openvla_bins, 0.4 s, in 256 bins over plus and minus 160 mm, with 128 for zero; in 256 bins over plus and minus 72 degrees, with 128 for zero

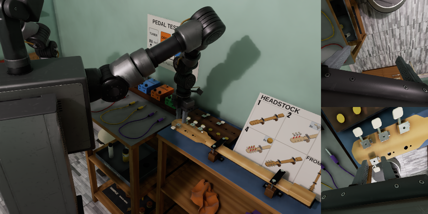R 99 55 1273, -3 85 53, 58 45 -68, 32. L -498 -75 1254, -3 85 53, -94 15 -30, 110. Base. Camera 829, 3 -85 -53

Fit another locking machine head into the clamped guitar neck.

169 120 140 126 192 168 74 128 128 128 128 128 128 255 128 128 128
